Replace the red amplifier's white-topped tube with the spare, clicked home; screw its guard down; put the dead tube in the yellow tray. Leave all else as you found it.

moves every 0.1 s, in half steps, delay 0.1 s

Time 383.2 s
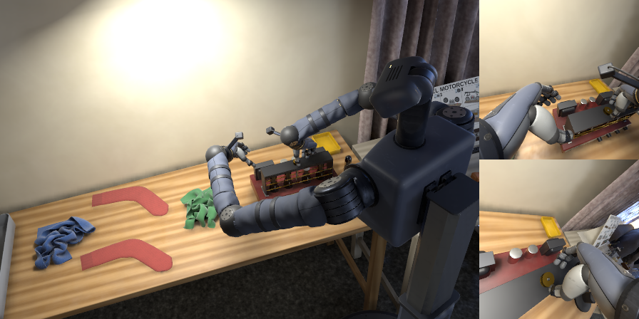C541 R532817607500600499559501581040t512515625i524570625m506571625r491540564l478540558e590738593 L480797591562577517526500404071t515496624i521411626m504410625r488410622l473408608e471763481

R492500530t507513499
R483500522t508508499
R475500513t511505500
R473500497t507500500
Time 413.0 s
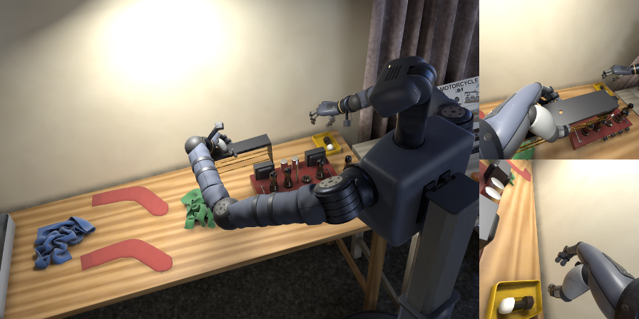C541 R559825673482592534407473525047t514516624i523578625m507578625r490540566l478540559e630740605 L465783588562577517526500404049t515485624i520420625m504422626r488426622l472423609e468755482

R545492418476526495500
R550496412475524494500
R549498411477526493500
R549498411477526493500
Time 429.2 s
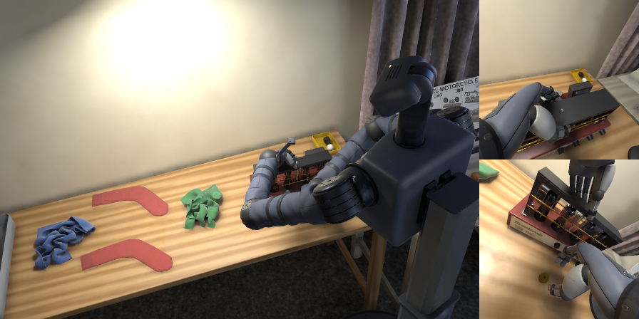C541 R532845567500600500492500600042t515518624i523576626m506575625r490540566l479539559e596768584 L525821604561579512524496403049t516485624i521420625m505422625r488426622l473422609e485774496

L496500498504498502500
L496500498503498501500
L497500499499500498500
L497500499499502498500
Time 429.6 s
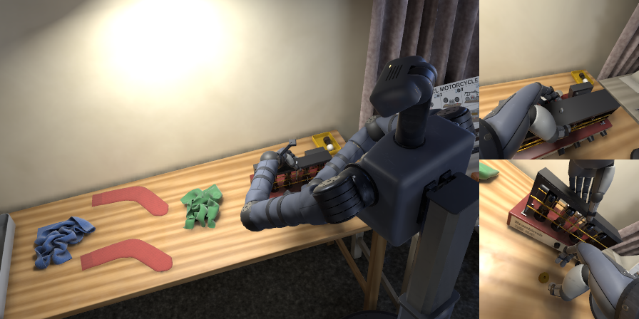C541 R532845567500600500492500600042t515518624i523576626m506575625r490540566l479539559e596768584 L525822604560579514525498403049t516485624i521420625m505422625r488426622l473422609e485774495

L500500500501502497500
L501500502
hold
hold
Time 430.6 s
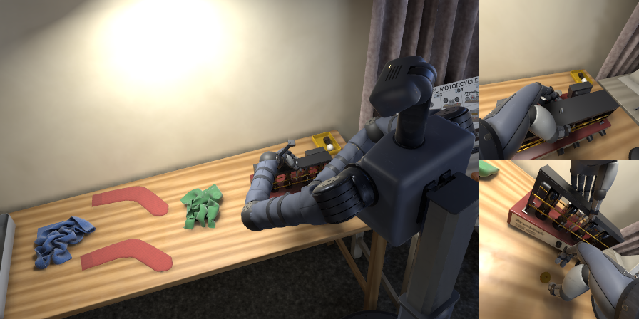C541 R532849567500600500492500600040t515519624i523574626m506574625r490540566l479539559e596769583 L525822604561578513524498403050t516485624i521420625m504422625r488426622l473422609e486775496

R500548500t500504500i500497500m500498500r500500499 L501502497t500502500i500498500m500498500r500497500l500497500
R500540500t500501501i500496500m500497501r500499500 Lt500503500i500497500m500497500r500496500l500496500
R502532499t500509501i500494500m500495500r500500501 Lt500503500i500496500m500496500r500495500l500496500
R502518499t500504500i500494500m500495500r500500501 Lt500510500i500490500m500490500r500487500l500490499
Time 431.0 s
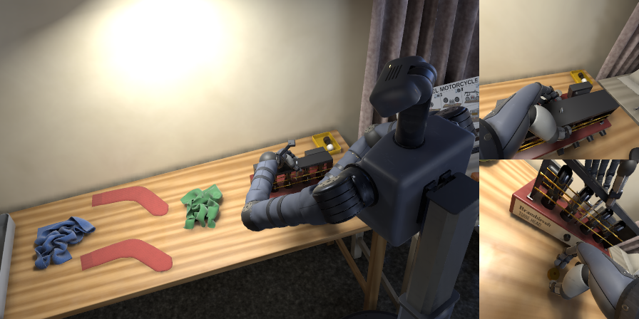C541 R532859567500600500492500600032t515523624i523570626m506571626r490540566l479539559e596774579 L525822604561578514524498403056t516488624i521417625m504418626r488422622l473418609e486775496

R500506500t500505500i500495500m500494500 Lt499508500i500493500m500493500l500490499
Rt500503499i500498499m500499499r500500499 Lt499505500i500498500l500492499
Rt501510498i500496499m500497499r500500498l500500498
Rt501515496i499494498m500495498r500500497 Ll499499499
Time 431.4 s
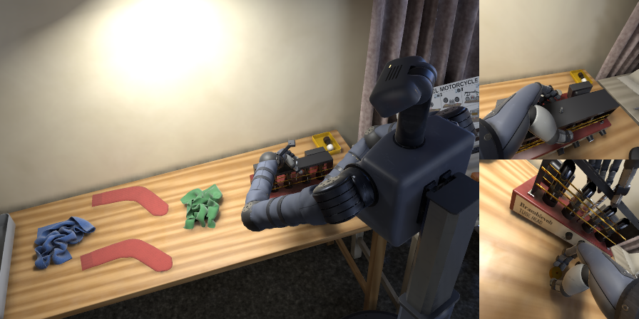C541 R532861567500600500492500600023t515528624i524566625m506566625r490540566l479539559e595775578 L525823604561578513524498403071t515497624i521410625m504411626r487410622l473406608e486775496

Ri499493498m500494498r500500497l501500497 Lt500499500
Rt501514496i499491498m500493498r500500497 Ll499499500
Rt502514496r500500497l501501498
R502494499t502515496r500500497l500500498 L502496499l499499500
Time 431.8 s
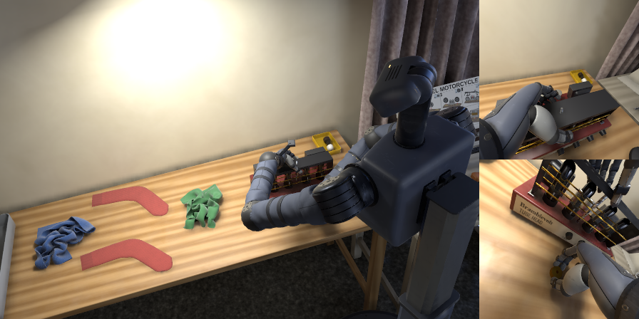C541 R532861567500600500492500600020t515530624i524565625m506565625r490540562l479540556e595775578 L525823604561578513524498403071t515496624i521410625m504411626r487410622l473407608e486775496

R500474500500496500500i498491497m500493497r500500497l500500498 L499472498l499501500
R500446500500492500500t503516495r500500497l500500498 L492446498e477474497
R501420502500486500500r500501497l500501498 L470432492l499501500
R500406500500484500500e514454543 L444436484l500499500
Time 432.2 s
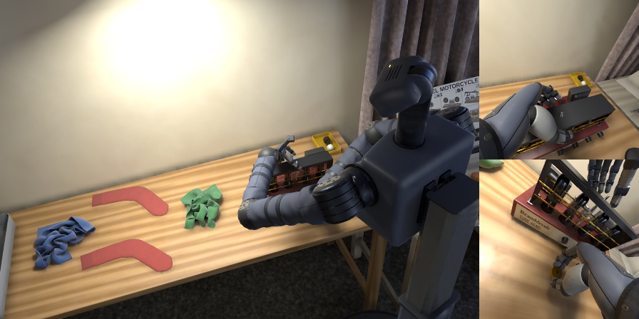C541 R532853567500600500488500599020t515530624i524565625m506565625r490540559l479540553e596772581 L524815604562578513524498403070t515496624i521411625m504411626r488410622l473410609e484772495

R500400500499482498500 L422450478502498499500
R498398501499480498500r499501499l500501498 L410466474
R498398508500478500500 L405474473502498499500
R497400515500474500500 L405476473
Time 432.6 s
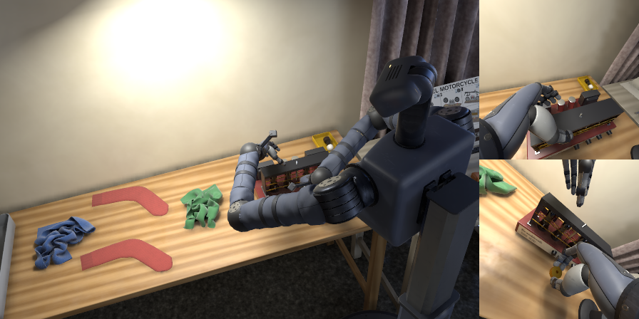C541 R532830567500600500473500596020t515530624i524565625m506565625r490541557l478541551e599760590 L506805599561577515525499403070t515496624i521411625m504411626r488410622l473409608e476766489

R496410525500470500500r500502499 L407476472502500499500
R494424534500466500500 L411476476502500499500
R492444542499466498500e543448533 L425480479502498499500
R491460547499466498500e546460526 L444486484
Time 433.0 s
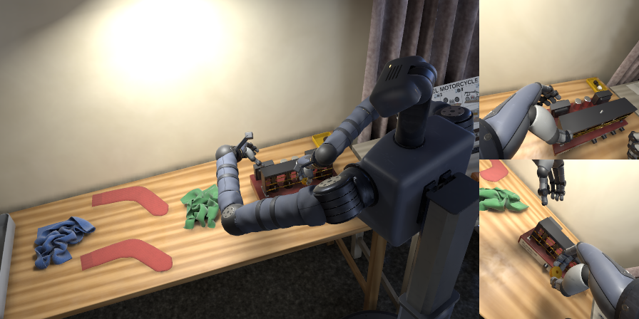C541 R531812573500600500451500587020t515530624i524565625m506565625r490543556l478542551e604745599 L486800594562577517526500403070t515496624i521411625m504411626r488410622l473409608e472763483

R490476550500464500500 L472492491
R490486554500464500500 L492498498
R491492556500464500500
R491494556498466501500
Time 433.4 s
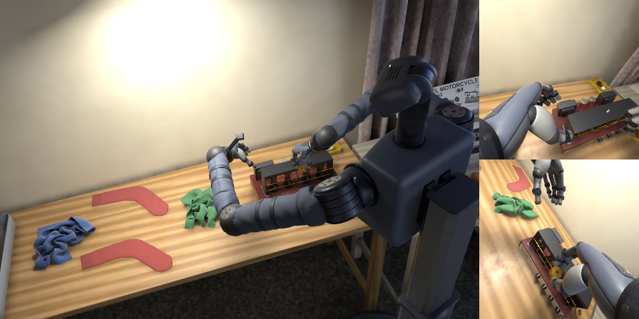C541 R529807586501600500427501569020t515530624i524565625m506565625r490543556l478542551e616736604 L480799592562577517527500404070t515496624i521411625m504411626r488410622l473409608e471762482

R490494554498466501500
R489496553500466500500
R490502550501472502500
R492512546501480502500
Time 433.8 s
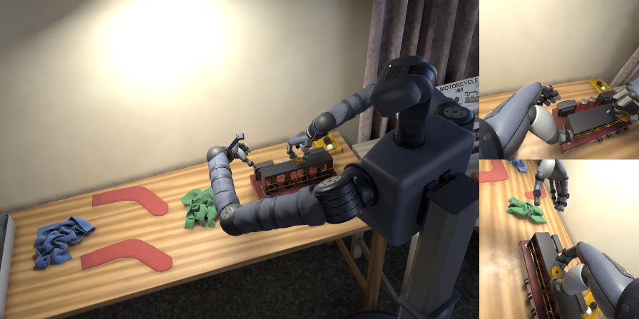C541 R527807597501600500414501551020t515530624i524565625m506565625r490543556l478542551e621733605 L480799592562577517527500404070t515496624i521411625m504411626r488410622l473409608e471762482

R495522538
R495526531500496500500
R496516516
hold
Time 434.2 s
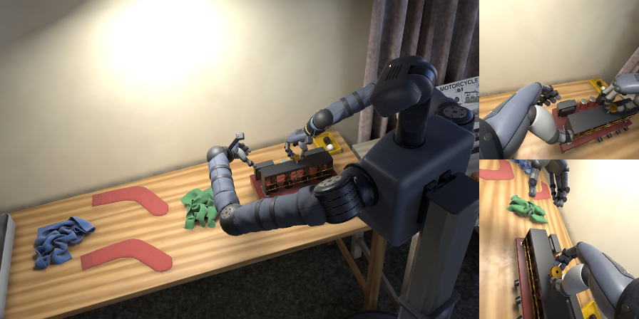C541 R526811605501600500410501544020t515530624i524565625m506565625r490543556l478542551e622733605 L480799592562577517527500404070t515496624i521411625m504411626r488410622l473409608e471762482

hold
R502500499
hold
hold
R502510499
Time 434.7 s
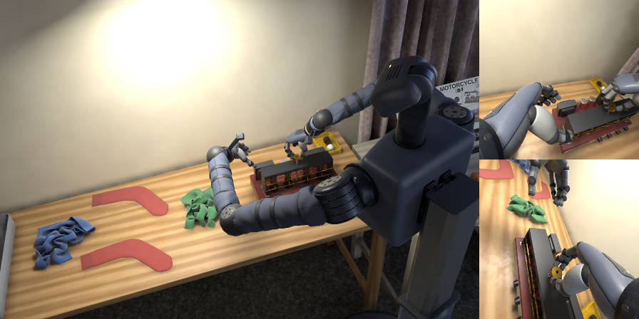C541 R525811605501600500410500544020t515530624i524565625m506565625r490543556l478542551e622734605 L480799592562577517527500404070t515496624i521411625m504411626r488410622l473409608e471762482

R501520497
R501524497
R502522499500508500500
R502514499500546500500
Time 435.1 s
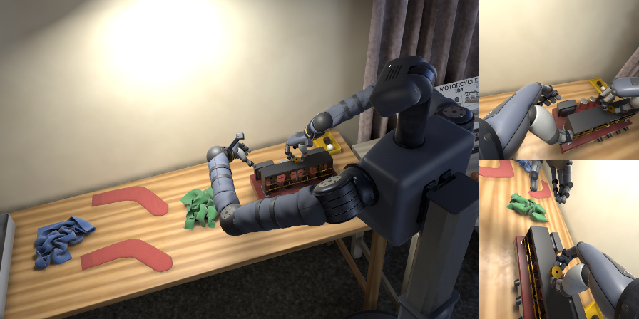C541 R526815604501600500410501545020t515530624i524565625m506565625r490543556l478542551e621736605 L480799592562577517527500404070t515496624i521411625m504411626r488410622l473409608e471762482

R500504500500586500500
R500502500500604500500
R500502500502610499500
R500502500502610499500 L500500500
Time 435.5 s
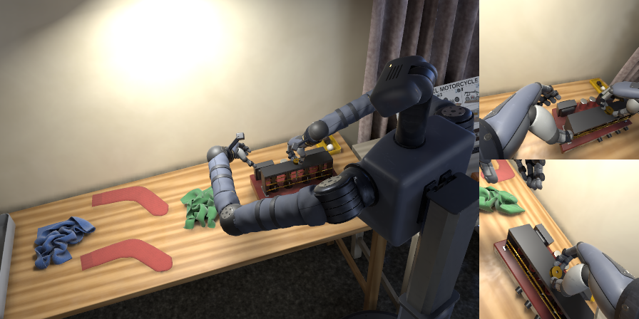C541 R526817604500600499445501584020t515530624i524565625m506565625r490543556l478542551e614743602 L480799592562577517527500404070t515496624i521411625m504411626r488410622l473409608e471762482

R501502502502610499500
R501500502502610499500
R503500501501602497500
R503502501499564498500
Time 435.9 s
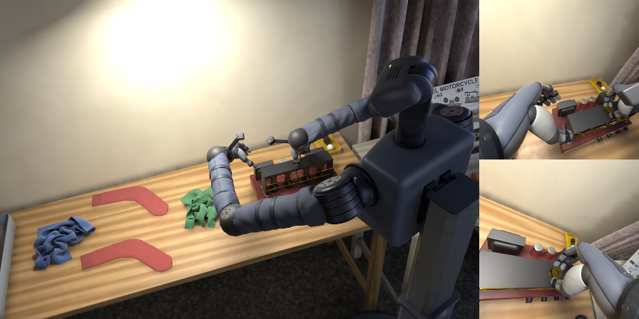C541 R525817604499600500524501597020t515529624i524564625m506565624r490543556l478542551e597750594 L480799592562577517527500404070t515496624i521411625m504411626r488410622l473409608e471762482

R503502501500524500500t503517495m499495499
hold
hold
R503504501t502513496i499493498m500496498
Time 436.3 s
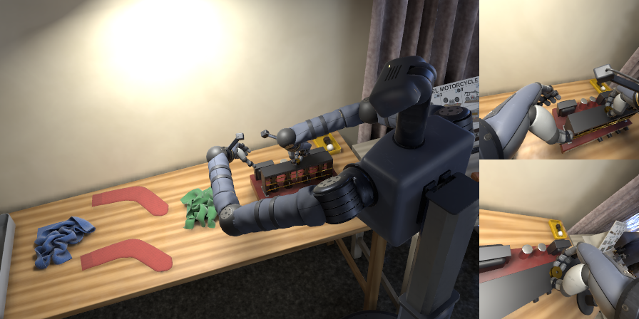C541 R525817604499600500551501586020t515529624i524565625m506564625r490543556l478542551e591751589 L480799592562577517527500404070t515496624i521411625m504411626r488410622l473409608e471762482

Rt500504499i500498499m500499499
R503504501t500499500i500501500m500501500
Rt500498500i500502500m500503500
Rt500497500i500503500m500504500
